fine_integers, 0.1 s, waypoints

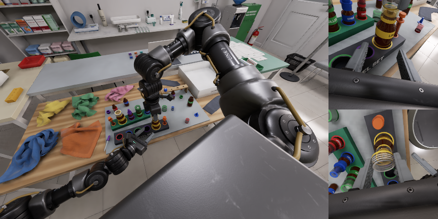R 431 -209 144, 1 -1 -100, -96 27 -1, 39. L 399 -137 77, 37 -88 -31, -92 -38 -1, 56. Base. Head -36 51. Camera 112 -45 636, 51 -37 -78, -59 -81 0
43128,-20870,14435,-18957,25036,-182,3949,39881,-13658,7683,17657,-11857,12836,5613,0,0,0,-6270,8899

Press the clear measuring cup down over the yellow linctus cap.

43223,-20895,14457,-18954,25071,-134,2976,39896,-13646,7651,17637,-11869,12796,5613,-3,0,6,-6128,8914
